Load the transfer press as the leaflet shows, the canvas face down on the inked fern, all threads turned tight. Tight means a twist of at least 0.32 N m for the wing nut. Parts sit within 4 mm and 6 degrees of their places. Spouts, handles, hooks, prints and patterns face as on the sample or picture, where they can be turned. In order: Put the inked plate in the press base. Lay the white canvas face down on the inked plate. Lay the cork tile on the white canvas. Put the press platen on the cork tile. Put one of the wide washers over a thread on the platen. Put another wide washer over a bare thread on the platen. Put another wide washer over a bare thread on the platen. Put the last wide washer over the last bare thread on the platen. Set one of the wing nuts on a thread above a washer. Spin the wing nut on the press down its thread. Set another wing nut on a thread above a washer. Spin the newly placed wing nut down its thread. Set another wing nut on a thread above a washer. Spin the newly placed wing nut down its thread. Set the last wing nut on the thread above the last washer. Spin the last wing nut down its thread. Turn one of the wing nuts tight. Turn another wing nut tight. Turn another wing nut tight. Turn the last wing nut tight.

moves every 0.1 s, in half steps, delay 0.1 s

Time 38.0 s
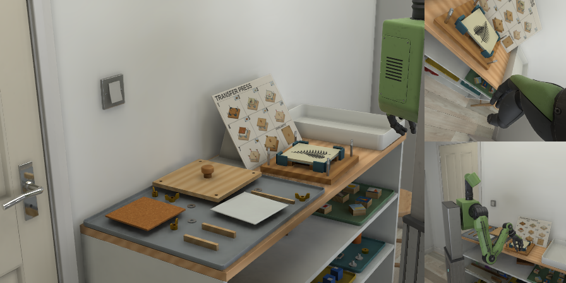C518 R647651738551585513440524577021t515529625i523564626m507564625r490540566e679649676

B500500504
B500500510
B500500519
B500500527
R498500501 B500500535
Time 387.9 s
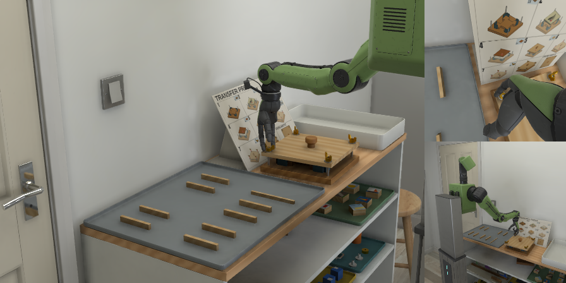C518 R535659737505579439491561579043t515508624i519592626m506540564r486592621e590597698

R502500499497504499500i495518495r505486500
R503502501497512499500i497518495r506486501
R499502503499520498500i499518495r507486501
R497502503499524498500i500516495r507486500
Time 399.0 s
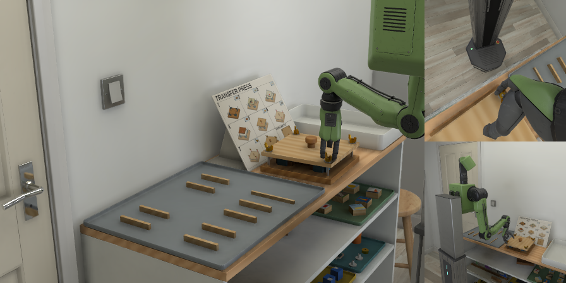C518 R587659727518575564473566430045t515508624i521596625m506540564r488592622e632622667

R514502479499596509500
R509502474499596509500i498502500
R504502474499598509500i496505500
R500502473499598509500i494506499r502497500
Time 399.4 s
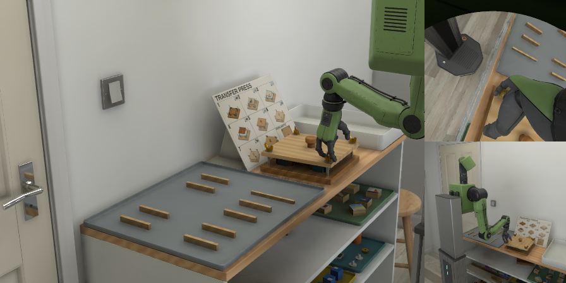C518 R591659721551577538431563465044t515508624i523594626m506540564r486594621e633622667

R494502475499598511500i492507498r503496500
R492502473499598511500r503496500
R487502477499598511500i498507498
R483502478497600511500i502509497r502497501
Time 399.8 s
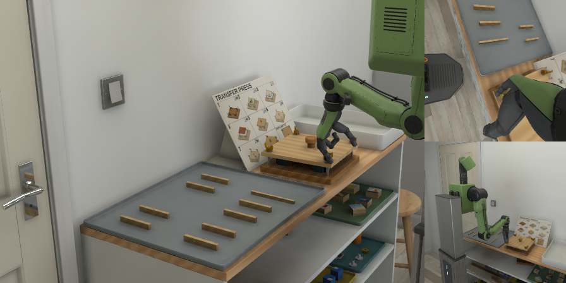C518 R590660714558582498420557519044t515508624i517594626m506540564r489592621e633622666

R480502481497598509500i506510497r500497501
R476502484497598509500i509510497r499498501
R474502489497598509500i509508498r498498500
R473502494497598511500i505504499r498498499
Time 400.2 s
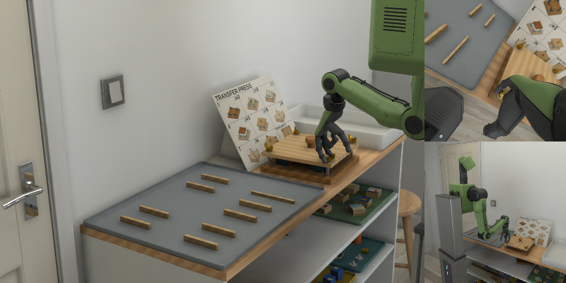C518 R585660709536585461448553567048t515508624i527602623m506540564r487593622e633622665

R474502498497598509500i497496502r500497499
R478502496497592509500i490493503r502495499
R484500496495568506500i490493503r504492501
R492502494497542503500i491488502r506487502
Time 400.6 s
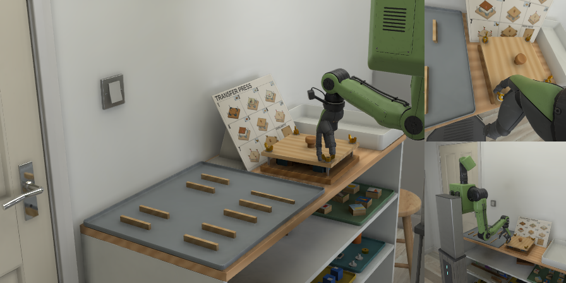C518 R578659710501586448493552585046t515508624i524598626m506540564r485598620e633622665

R496504493496528501500i491487501r508488502
R500502492496524501500i491495500r508488502
R497502490496524501500i492502498r507487502
R496500493496524501500i491507496r507487502
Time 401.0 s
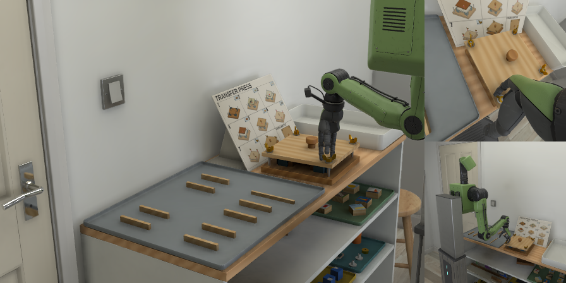C518 R577660711490585448508553585044t515508624i518594626m506540564r490596621e633622665

R494500494497522503500i496507496r503485501
R492502494499520503500i503508497r498483501
R494502494498514501500i508504500r494483500
Ri507497502r493484500
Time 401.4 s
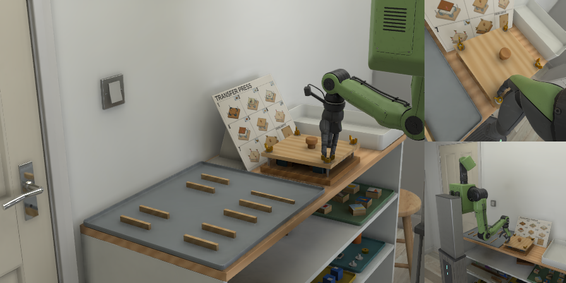C518 R575660711481584450519553582048t515508624i520602623m506540564r489592622e633622665

R499500490i503494503r494485499
Ri500495502r494487499
Rr496490499
Rr499493499
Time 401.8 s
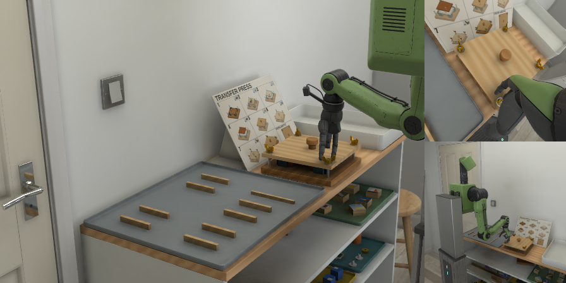C518 R575660711481584449519554582045t515508624i521596626m506540564r483589622e633622664

Rr503496500
Rr506498500
Rr508500500
R504500499499492498500r508501500
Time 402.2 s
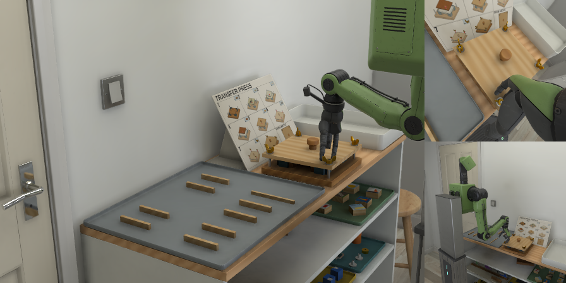C518 R575660710481584449519554582045t515508624i521596626m506540564r489591621e633622664

R505500496501476497500r506503500
R509498495503456497500r501504500
R513492494503442495500r494504500
R517484493505438494500r493501500
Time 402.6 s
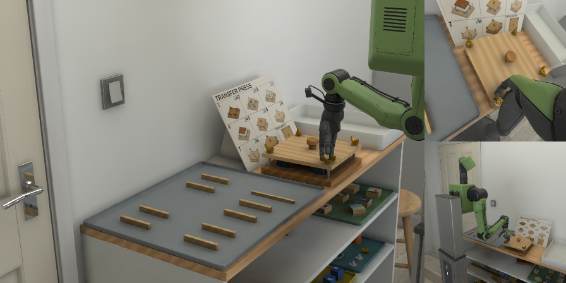C518 R578659709498585448497552585045t515508624i521596626m506540564r492595621e633622664

R517476493505440496500r496498500
R515470495505450496500
R511468496506462498500
R506474498504476499500
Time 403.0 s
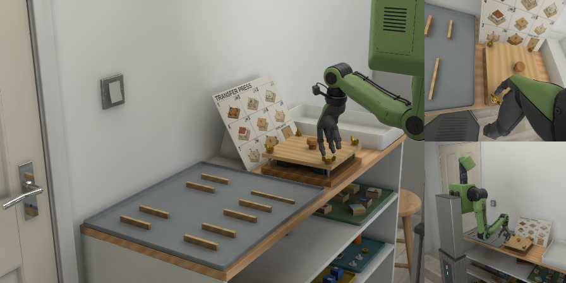C518 R582653708518587454467549581045t515508624i521596626m506540564r487593621e634622665

R502488499
hold
hold
R508494512501500497500
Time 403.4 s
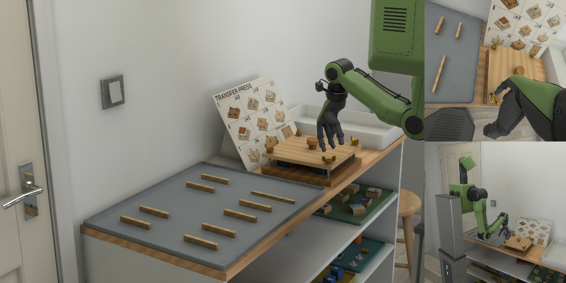C518 R583652708521587456464549579045t515508624i521596626m506540564r487593621e634622665

R515490522505500494500
R519494528506500494500
R517502526505500494500
R509502516503500497500
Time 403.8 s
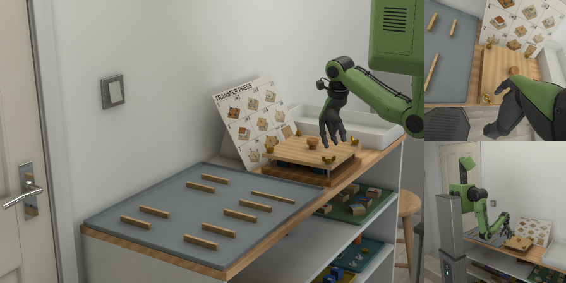C518 R586651714524588459466548581045t515508624i521596626m506540564r487593621e636622669

R504500505
hold
hold
hold
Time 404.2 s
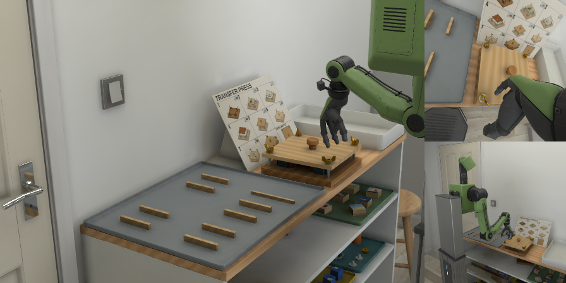C518 R586651714525588459466547581045t515508624i521596626m506540564r487593621e636622670

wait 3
R500500500
hold
R501502496499486498500
R503504489499468496500
R504504484499456496500
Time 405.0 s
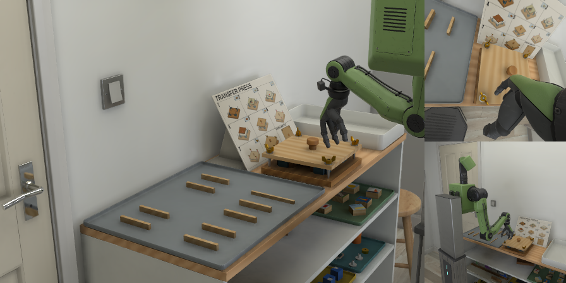C518 R587651714528588461461548579045t515508624i521596626m506540564r487593621e636622669

R505504482499450496500
R505504482496444495500
R505504482496440495500
R504504486499442496500
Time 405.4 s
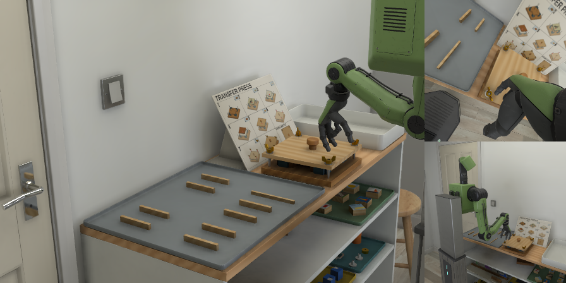C518 R589652711544586473436551558045t515508624i521596626m506540564r487593621e635622666

R503504489499446496500
R503508489499456496500
R501514491497466497500
R499524496
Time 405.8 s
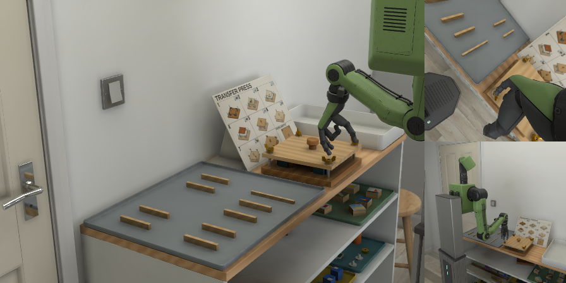C518 R590653709553584490421553531045t515508624i521596626m506540564r487593621e634622663

R497530499497500499500
R495530497496520499500
R491522492496536501500
R484512490495562506500
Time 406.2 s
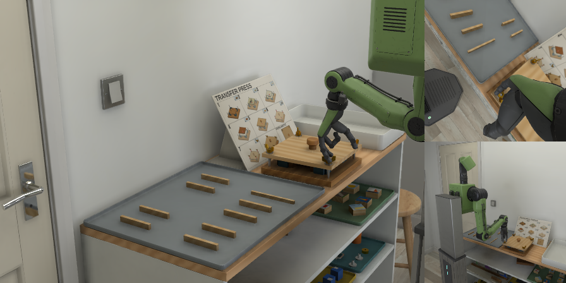C518 R589659708553583486423555533045t515508624i521596626m506540564r487593621e634622662

R481504485496584508500
R476500489496596508500
R475498493495600510500i499501499
R473498500495602510500i496505498r501497501
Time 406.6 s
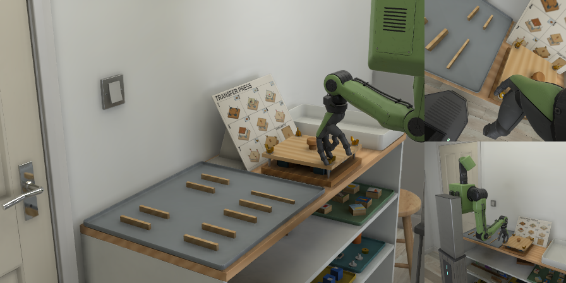C518 R584660704531585457452553570042t515508624i523591627m506540564r486596621e634622661

R475498506494600508500i493513496r503491501
R481500508495574506500i492518496r505485502
R490502507497546503500i492518497
R495504506497530503500i491518496
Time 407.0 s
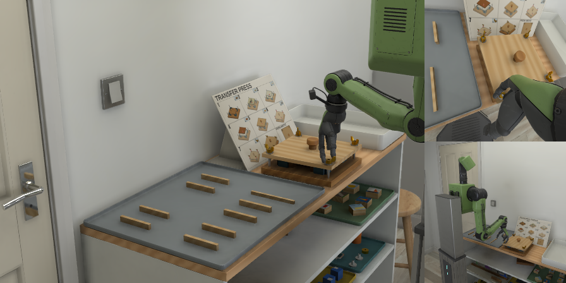C518 R578659704496584446496554584040t515508624i521586626m506540564r486598621e634622661

R497504505496526501500i491518496
R497504503496526501500
R497504505496526501500i492518496r504488501
R497504505496526501500i493518495
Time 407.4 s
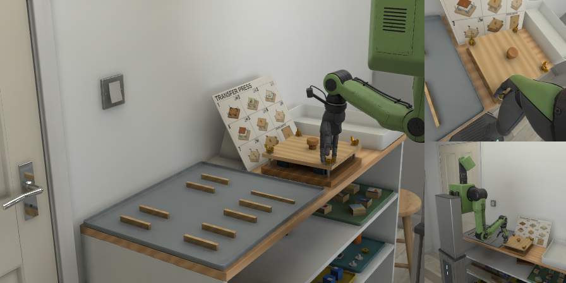C518 R576659705484584447511554583042t515508624i519591627m506540564r486595622e634622661

R499504504496524501500i495516496
R501504502498516501500i496514496
R503504501497508499500i497513496
Ri498511497
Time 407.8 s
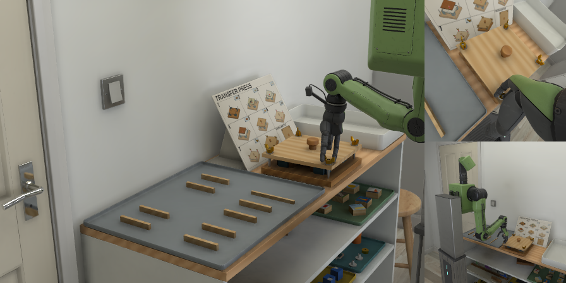C518 R575659706478583449519555581042t515508624i520589627m506540564r486596622e634622660

R502504499
Ri497515497
Ri496516497
R500504500i495517496
Ri495517496
Ri494517496
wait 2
Ri493515496
Ri493513496
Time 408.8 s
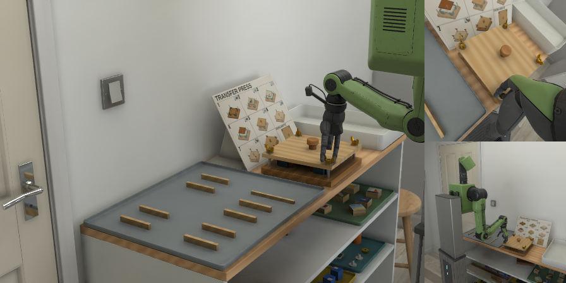C518 R575659706478583449519555581041t515508624i520588627m506540564r486595622e634622661

Ri493512496
Ri494511497
R502504499498506501500i495513497
R500504500498512501500i495515497
R501504502498516501500i496517496
R499504503496518501500i496518496
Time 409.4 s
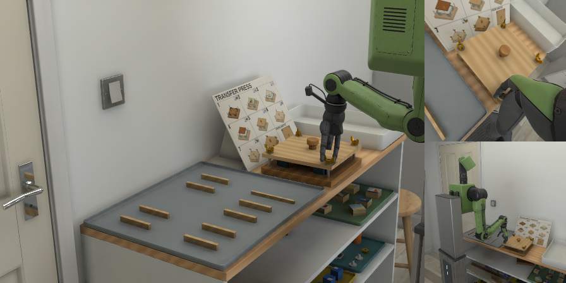C518 R574659706475583450523555580040t515508624i521587627m506540564r486596622e634622661

hold
R500504500497506499500
R502504499497504499500
hold
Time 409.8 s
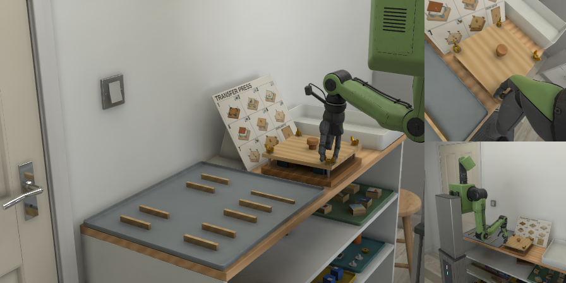C518 R574659706473583451527556578041t515508624i521587627m506540564r486596622e633622661

R502504499i495518496
hold
Ri494518496
hold
Ri494518496
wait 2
Ri493517496
hold
Ri493516496
Ri493514496
R502504499498506501500i494513496
R501504502498512501500i494512497
R501504502498516501500i494514497
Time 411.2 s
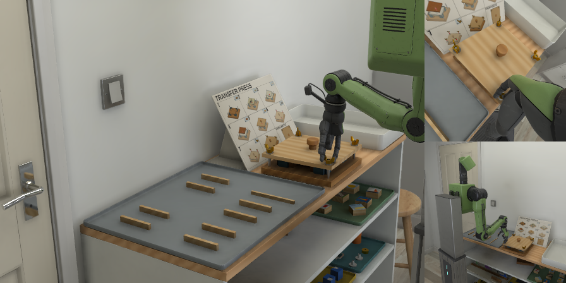C518 R574659707472582451528556578040t515508624i520586627m506540564r486596622e633622661

R500502500498518501500i494516497
R500504500498514501500i494517497
Ri495518497
hold
